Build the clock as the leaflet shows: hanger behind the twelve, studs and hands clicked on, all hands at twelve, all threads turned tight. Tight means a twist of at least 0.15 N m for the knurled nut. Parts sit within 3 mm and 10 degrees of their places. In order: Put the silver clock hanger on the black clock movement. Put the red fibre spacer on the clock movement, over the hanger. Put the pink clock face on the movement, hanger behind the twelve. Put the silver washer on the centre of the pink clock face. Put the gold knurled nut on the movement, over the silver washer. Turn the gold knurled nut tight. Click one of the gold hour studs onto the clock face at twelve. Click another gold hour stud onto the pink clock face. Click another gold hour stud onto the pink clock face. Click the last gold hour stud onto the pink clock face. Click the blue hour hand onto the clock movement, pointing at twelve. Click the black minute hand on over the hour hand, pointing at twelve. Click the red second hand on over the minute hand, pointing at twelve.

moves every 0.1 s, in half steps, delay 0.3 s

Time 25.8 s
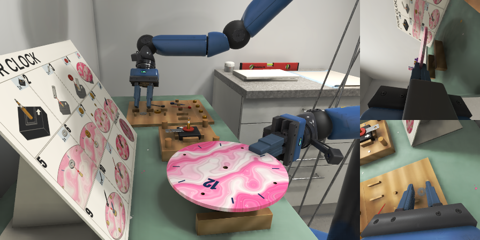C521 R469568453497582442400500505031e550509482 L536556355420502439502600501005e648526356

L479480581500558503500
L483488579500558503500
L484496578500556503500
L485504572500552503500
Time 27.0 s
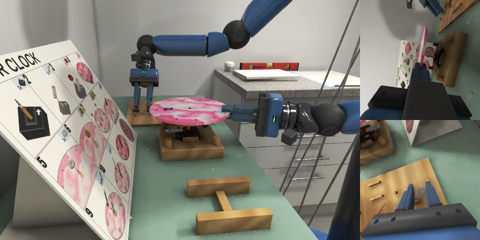C521 R469568453497582443400500505031e550509482 L526551395402500521500600500005e656523359

hold
hold
hold
hold
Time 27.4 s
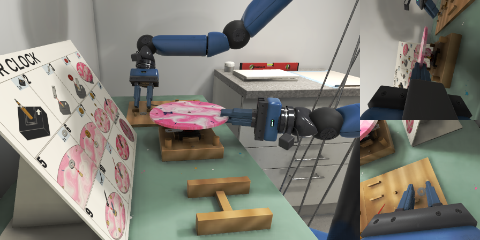C521 R469568453497582442400500505031e550509482 L526553395403501522501600500005e655524360

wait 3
L500506500
L500516503
L500520503501500502500
L501522502
L501522502
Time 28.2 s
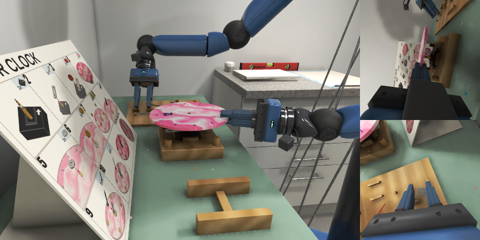C521 R469568453497582442400500505031e550509482 L526554395403501522501600499005e654524360

L501518502
L501510502
hold
hold
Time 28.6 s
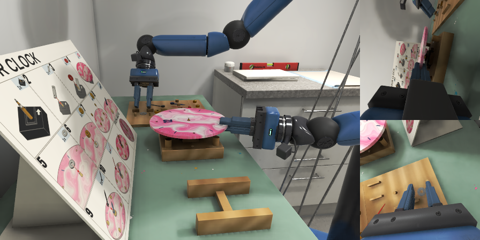C521 R469568453497582443400500505031e550509482 L526560396403501522501600500005e652525360

hold
L500502500
L500506500501498502500
L500508500
L500508500500498503500
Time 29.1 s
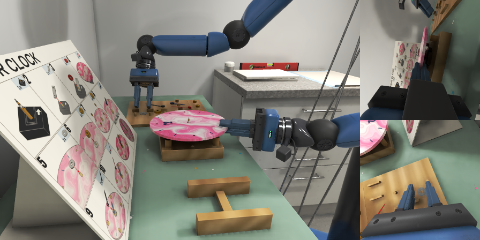C521 R469568453497582443400500505031e550509482 L526560396403501522501600500005e652525360

L502508499
L502508499500500500500
L500504500
hold
